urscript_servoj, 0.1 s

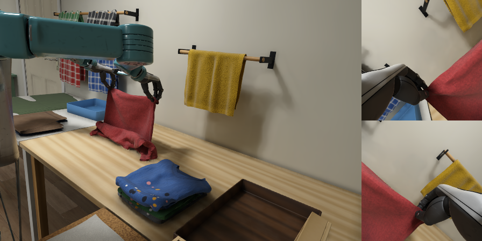R joints 98 36 -103 97 34 -62 85, 639 -164 240, 30 -1 -96, 95 -4 30, 0, tips 16 43 123, 20 58 125, 4 57 124. L joints 92 34 -95 95 33 -63 78, 642 142 239, 29 0 -96, -96 0 -29, 0, tips 17 -42 123, 22 -56 125, 4 -56 125. Torso joints 314. Base. Camera -112 -892 462, 76 58 -28, 62 -78 8
servoj([1.7177, 0.6295, -1.7980, 1.6952, 0.5939, -1.0744, 1.4770]) # right
rq_move(255) # right
set_thumb([0.016, 0.043, 0.123]) # right
set_index([0.020, 0.058, 0.125]) # right
set_middle([0.004, 0.057, 0.124]) # right
servoj([1.6134, 0.5926, -1.6538, 1.6601, 0.5703, -1.1030, 1.3625]) # left
rq_move(255) # left
set_thumb([0.017, -0.042, 0.123]) # left
set_index([0.022, -0.056, 0.125]) # left
set_middle([0.004, -0.056, 0.125]) # left
set_torso([0.314])
set_base([0.000, 0.000, 0.0000])

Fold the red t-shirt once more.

servoj([1.7683, 0.6524, -1.7796, 1.7404, 0.5979, -1.0973, 1.4665]) # right
set_thumb([0.017, 0.054, 0.118]) # right
set_index([0.020, 0.048, 0.121]) # right
set_middle([0.005, 0.053, 0.123]) # right
servoj([1.6585, 0.6141, -1.6349, 1.7118, 0.5685, -1.1382, 1.3640]) # left
set_thumb([0.017, -0.055, 0.118]) # left
set_index([0.021, -0.045, 0.121]) # left
set_middle([0.004, -0.052, 0.123]) # left
set_base([0.000, 0.000, 0.0004])
